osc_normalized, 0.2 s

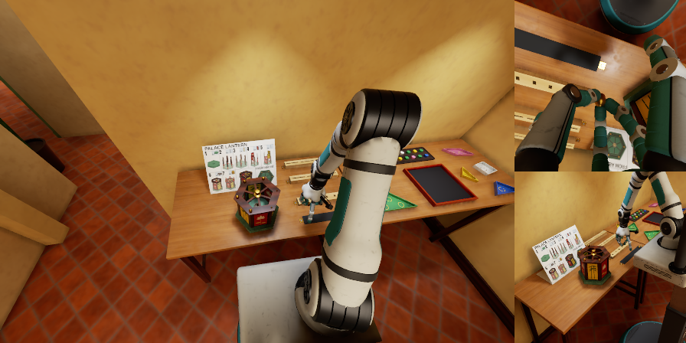R 461 -136 1010, 0 -1 -100, 56 83 -1, 10, tips 0 -13 145, 89 -29 145, 8 11 146, -7 11 146, -90 -29 145. Base. Camera 19 176 1816, 64 -8 -76, -13 -99 0

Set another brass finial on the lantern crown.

[-0.006, 0.253, 0.145, 0.000, 0.000, 0.000, 1.00, 0.000, 0.000, 0.000, 0.000, 0.000, 0.000, 0.000, 0.000, 0.000, 0.000, 0.000, 0.000, 0.000, 0.000, 0.000, 0.000, 0.000, 0.000]
